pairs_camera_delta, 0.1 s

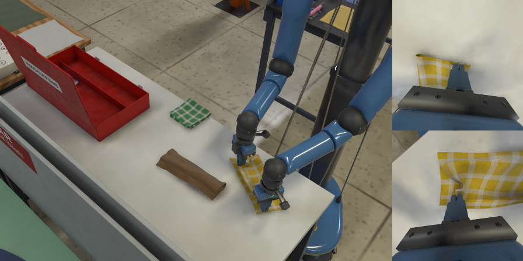R 180 123 1651, -2 69 72, 48 64 -60, 3. L 249 281 1515, -4 68 73, -96 18 -21, 2. Base. Camera 1305, 3 -69 -72

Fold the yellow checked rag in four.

R: position x=+3 y=-3 z=+9 rotation rx=+0.3 ry=+0.2 rz=+0.3 grip=-3 | L: position x=+1 y=+1 z=-1 rotation rx=-0.3 ry=+0.2 rz=-0.2 grip=-2 | base forward=+0 left=+0 turn_left=+0.0
